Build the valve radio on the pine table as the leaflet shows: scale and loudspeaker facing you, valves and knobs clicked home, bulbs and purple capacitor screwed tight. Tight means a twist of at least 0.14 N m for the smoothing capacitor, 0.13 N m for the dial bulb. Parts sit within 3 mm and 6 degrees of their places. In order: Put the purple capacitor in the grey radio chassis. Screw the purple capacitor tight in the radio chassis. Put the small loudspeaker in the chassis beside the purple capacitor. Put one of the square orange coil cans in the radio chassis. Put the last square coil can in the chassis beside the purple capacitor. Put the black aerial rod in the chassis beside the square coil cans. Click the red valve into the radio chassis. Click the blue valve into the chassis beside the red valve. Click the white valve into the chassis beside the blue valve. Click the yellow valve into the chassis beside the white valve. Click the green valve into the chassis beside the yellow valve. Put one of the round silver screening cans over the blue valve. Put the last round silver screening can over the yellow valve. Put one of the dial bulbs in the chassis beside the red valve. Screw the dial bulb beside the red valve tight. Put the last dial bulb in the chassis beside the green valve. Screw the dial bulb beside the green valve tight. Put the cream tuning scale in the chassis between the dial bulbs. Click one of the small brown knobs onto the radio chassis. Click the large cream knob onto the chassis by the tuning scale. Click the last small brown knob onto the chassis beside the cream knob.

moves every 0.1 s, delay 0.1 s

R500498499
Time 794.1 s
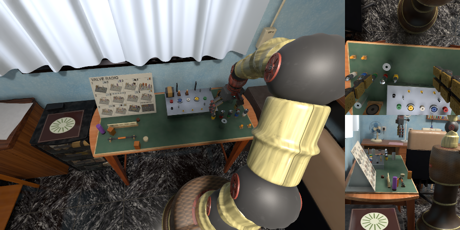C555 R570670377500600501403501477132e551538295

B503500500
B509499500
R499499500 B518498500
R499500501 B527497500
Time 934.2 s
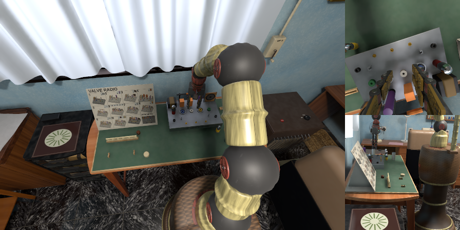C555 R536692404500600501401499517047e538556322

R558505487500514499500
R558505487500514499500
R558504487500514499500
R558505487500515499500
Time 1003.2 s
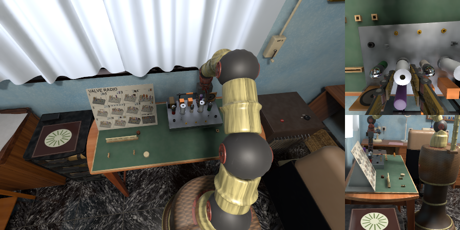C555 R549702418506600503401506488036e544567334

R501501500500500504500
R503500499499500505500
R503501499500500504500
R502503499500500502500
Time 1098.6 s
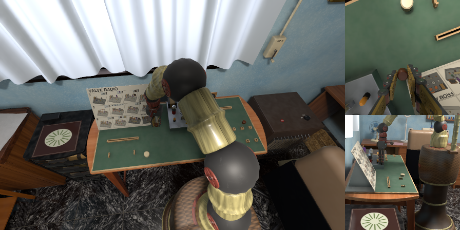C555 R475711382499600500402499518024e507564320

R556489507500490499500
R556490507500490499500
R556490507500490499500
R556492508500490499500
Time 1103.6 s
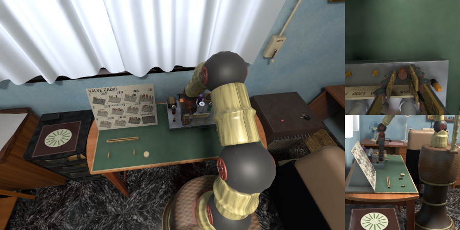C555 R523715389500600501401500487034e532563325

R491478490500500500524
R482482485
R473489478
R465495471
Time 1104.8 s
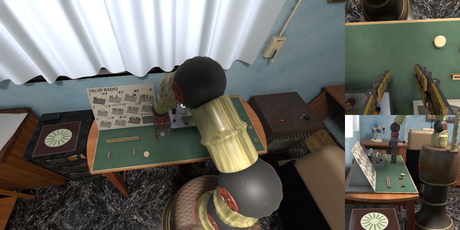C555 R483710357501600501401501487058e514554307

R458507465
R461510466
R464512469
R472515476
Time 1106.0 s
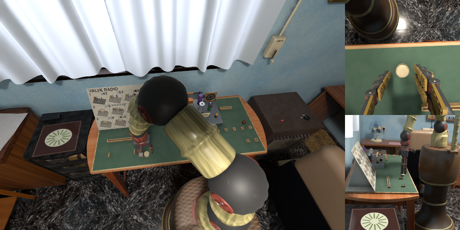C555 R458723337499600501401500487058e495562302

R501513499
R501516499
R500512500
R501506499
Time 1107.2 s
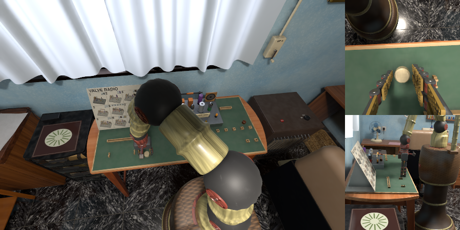C555 R458729337500600500401500488043e492567305

hold
hold
hold
hold
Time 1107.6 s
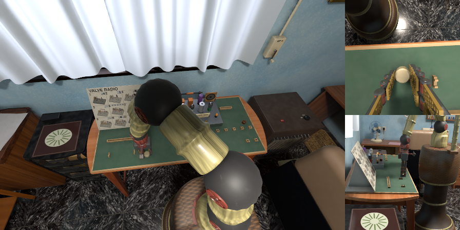C555 R458729337500600500401500488034e492566305

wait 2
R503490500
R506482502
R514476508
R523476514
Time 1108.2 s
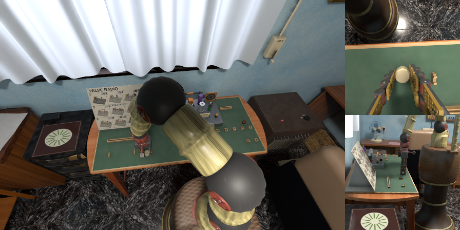C555 R459725338499600501401499488034e495564303

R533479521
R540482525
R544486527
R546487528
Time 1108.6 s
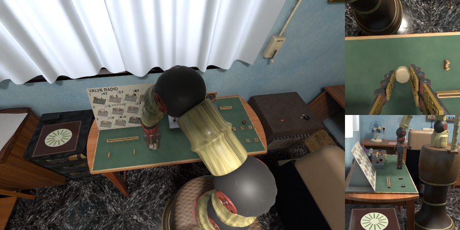C555 R473717347499600500401499488034e504558305

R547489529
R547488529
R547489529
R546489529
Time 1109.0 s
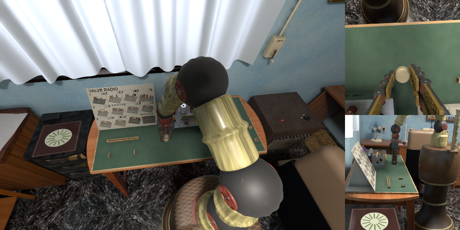C555 R491713359499600500401499488035e515555308

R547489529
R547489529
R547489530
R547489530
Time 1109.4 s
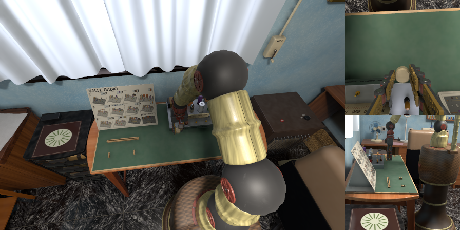C555 R510709371499600500401499488034e526554312

R547490530
R546491529
R544495527
R540499525
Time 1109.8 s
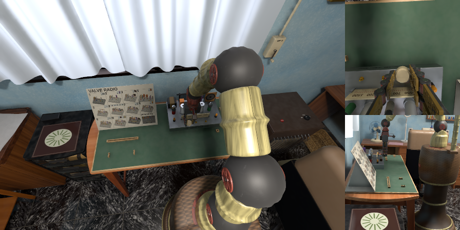C555 R528705383499600500401499488034e535555317

R531507519
R522512514
R511515506
R504512502
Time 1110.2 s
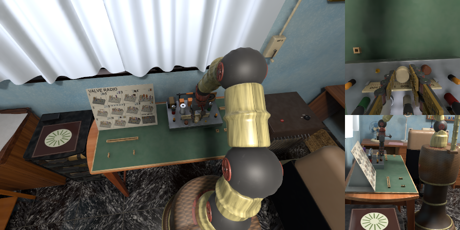C555 R540709391500600500401500488034e541559322

R500506499
hold
hold
R500499499
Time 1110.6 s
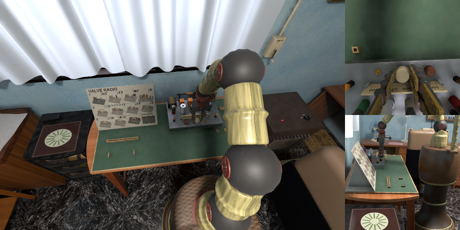C555 R540712391500600501401500488034e541561324

hold
hold
hold
R499499499
hold
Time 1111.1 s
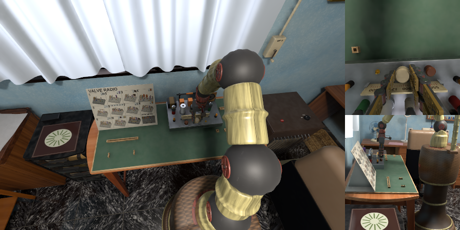C555 R540712391500600500401500488034e541561325

hold
hold
R501500499
R501502499
R500503499
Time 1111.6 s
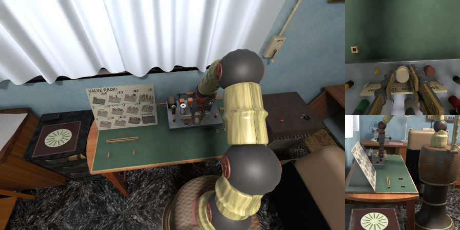C555 R540712391500600500401500488034e541562325

R500503500
R500504499
R500506499
R500507499
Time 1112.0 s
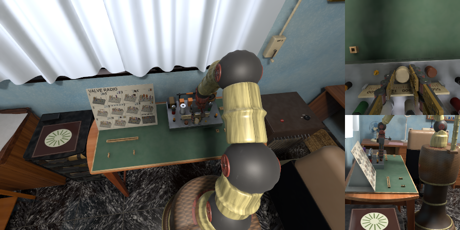C555 R540715391500600500401500488034e541563326

R500507499
R500508499
R500511499
R500511499
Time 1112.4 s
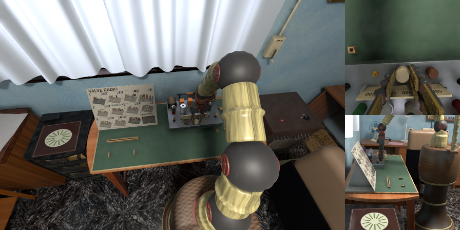C555 R540716392500600501401500488034e541564328

hold
hold
R500506499
R500501499
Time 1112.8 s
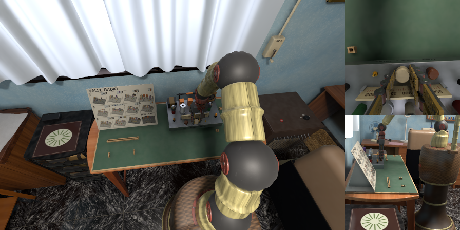C555 R540717393500600501401500488034e541565330

R500499499
R500497499
R500496499
hold
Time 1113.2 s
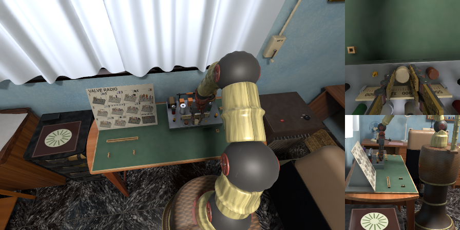C555 R540717391500600500401500488034e541564327

hold
R500496499501500500510
hold
hold
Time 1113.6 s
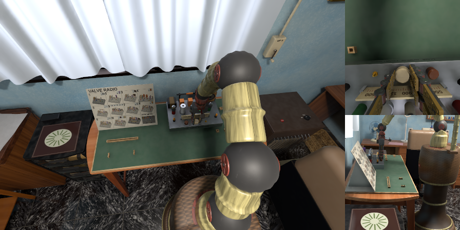C555 R540717391501600501401501488034e541564326

hold
hold
hold
hold
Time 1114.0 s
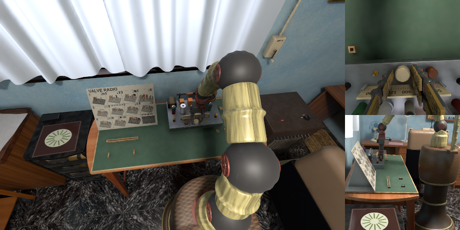C555 R540716391500600501401501488044e541563326

hold
hold
R501491499
R502483499
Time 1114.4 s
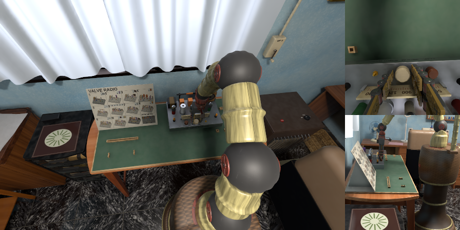C555 R540716391500600501401501488044e541564326

R507477500
R514478499499500500504
R527482501
R538489503
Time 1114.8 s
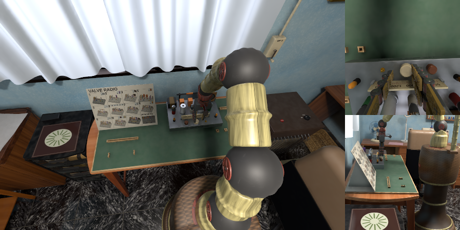C555 R544708392500600501401501488044e543559323

R549497503
R556501503500500500500
R560504502
R560505503
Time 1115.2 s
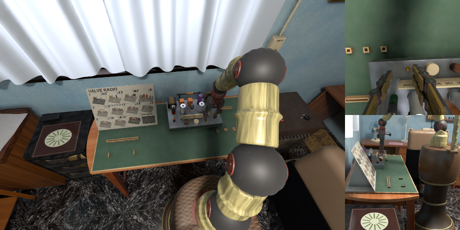C555 R564707393500600500401500488048e552560323

R559506503
R559505504
R559505503
R559505503
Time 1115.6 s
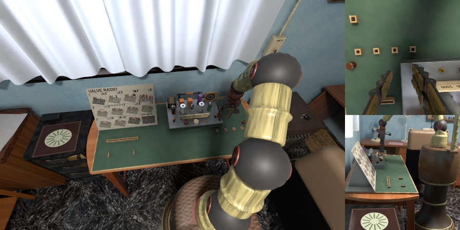C555 R589710395499600500401500488048e564564325

R559505503
R558506503
R556509502
R551512502501499499500
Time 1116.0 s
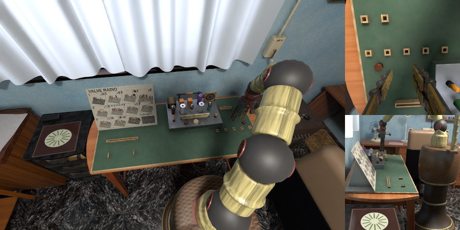C555 R613713396500600500401500488048e577571327

R542514502
R530517501
R516517500
R507514500
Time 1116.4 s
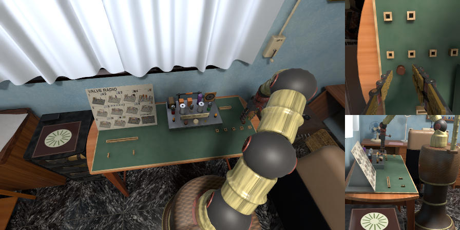C555 R628720397499600500401499487048e587579330

R501507500
hold
hold
hold
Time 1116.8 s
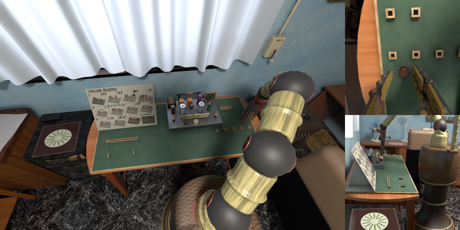C555 R630723398500600501401500487048e589583331

hold
hold
hold
R498497499
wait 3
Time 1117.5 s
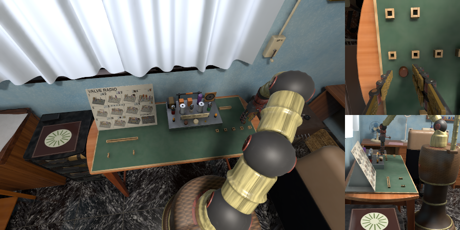C555 R629723398500600501401501487048e589582331

R498505500
R497512502500501500500
R497516502
R499512501
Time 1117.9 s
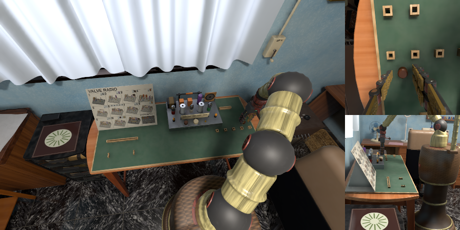C555 R629727399500600501401500488048e589584332

R499506499
hold
hold
R499498498500500500468
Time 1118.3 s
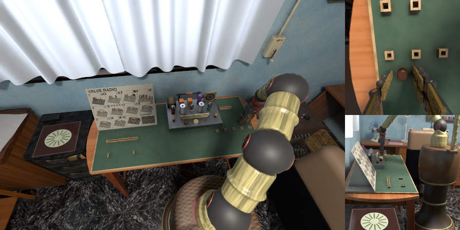C555 R628729399500600501401500488048e589587333

hold
hold
hold
hold
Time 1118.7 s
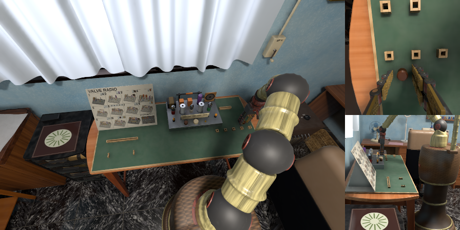C555 R628730398500600501401500488043e589587333

hold
hold
hold
hold
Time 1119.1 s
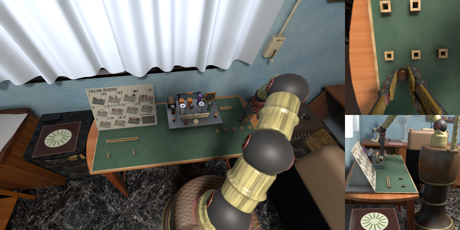C555 R628730398500600501401500488024e589587333

hold
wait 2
R499489499
R496480498
R488472494
